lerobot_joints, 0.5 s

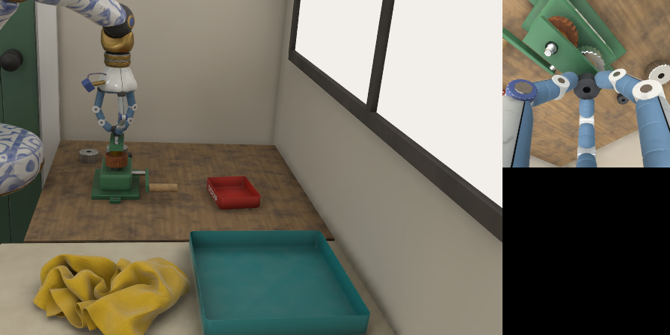R joints 58 51 90 127 -57 68 -44, 400 57 143, 1 0 -100, -28 96 0, 22, tips 0 -18 146, 17 9 146, -17 10 146. Torso joints 523. Base. Camera 444 -1360 586, 19 92 -35, 98 -17 8
{"j1.pos": 58.0, "j2.pos": 50.6, "j3.pos": 90.4, "j4.pos": 126.8, "j5.pos": -56.7, "j6.pos": 67.6, "j7.pos": -44.0, "grip.pos": 16, "thumb_x.pos": 0.0, "thumb_y.pos": -18.4, "thumb_z.pos": 146.0, "index_x.pos": 16.8, "index_y.pos": 9.2, "index_z.pos": 146.2, "middle_x.pos": -16.6, "middle_y.pos": 10.4, "middle_z.pos": 145.9, "t1.pos": 523.0, "forward.pos": 0.0, "left.pos": 0.0, "turn_left.pos": 0.0}

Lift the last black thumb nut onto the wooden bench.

{"j1.pos": 57.0, "j2.pos": 63.3, "j3.pos": 97.3, "j4.pos": 126.5, "j5.pos": -64.3, "j6.pos": 79.9, "j7.pos": -104.2, "grip.pos": 5, "thumb_x.pos": 0.0, "thumb_y.pos": -3.9, "thumb_z.pos": 139.6, "index_x.pos": 0.8, "index_y.pos": -3.7, "index_z.pos": 136.3, "middle_x.pos": -1.1, "middle_y.pos": 1.5, "middle_z.pos": 138.0, "t1.pos": 523.7, "forward.pos": 0.2, "left.pos": 0.0, "turn_left.pos": 0.0}
